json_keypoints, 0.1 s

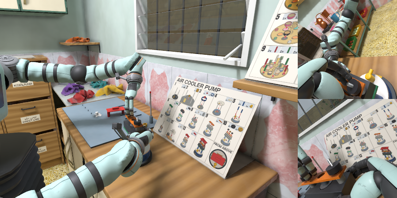R 582 -94 130, -19 95 -26, 98 20 0, 39, tips 13 16 104, 19 68 106, 4 68 106. L 571 -11 178, 0 0 -100, 25 97 0, 33, tips 12 -16 104, 18 -62 105, 3 -62 105. Base. Camera 493 -707 464, 20 93 -32, 98 -21 -1
{"right": {"points": [605.0, -207.3, 161.4, 552.8, -99.6, 130.3, 611.0, -87.8, 130.3], "thumb": [12.7, 15.8, 103.8], "index": [18.7, 67.5, 105.9], "middle": [3.8, 68.1, 106.2]}, "left": {"points": [571.2, -11.0, 298.3, 577.6, 14.7, 178.3, 564.3, -36.7, 178.3], "thumb": [12.4, -16.4, 104.5], "index": [17.6, -62.1, 105.0], "middle": [3.3, -62.1, 105.0]}, "base": [0.0, 0.0, 0.000]}

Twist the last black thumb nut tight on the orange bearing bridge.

{"right": {"points": [605.2, -209.5, 161.8, 560.1, -100.4, 130.7, 603.8, -91.5, 130.7], "thumb": [15.4, 52.4, 87.9], "index": [17.6, 39.4, 98.3], "middle": [3.9, 52.4, 101.8]}, "left": {"points": [566.7, -12.1, 299.0, 570.9, 14.9, 179.0, 561.8, -39.0, 179.0], "thumb": [12.3, -15.8, 104.5], "index": [18.0, -62.2, 105.0], "middle": [3.3, -62.2, 105.0]}}
